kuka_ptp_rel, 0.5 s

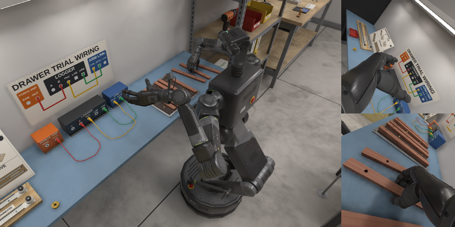R joints 79 46 -92 45 129 -82 -97, 518 -366 836, -8 0 -100, 0 100 0, 39, tips 15 20 125, 21 73 126, 4 74 126, -13 74 122, -28 77 109. L joints 101 132 -44 143 -100 62 -48, 257 455 1308, 96 -23 -14, -22 -97 9, 96, tips 15 12 123, 21 -106 124, 4 -106 125, -13 -107 122, -28 -104 102. Torso joints 288. Base. Camera -418 984 1994, 47 -52 -71, -75 -66 0

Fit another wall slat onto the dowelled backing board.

R: GRIP(22.5)
R: SET_thumb({thumb_x 0.0, thumb_y 9.8, thumb_z 0.0})
R: SET_index({index_x 0.0, index_y -9.3, index_z 0.1})
R: SET_middle({middle_x 0.0, middle_y -9.3, middle_z 0.1})
R: SET_ring({ring_x 0.0, ring_y -7.6, ring_z 0.0})
R: SET_little({little_x -0.1, little_y -7.2, little_z 0.0})
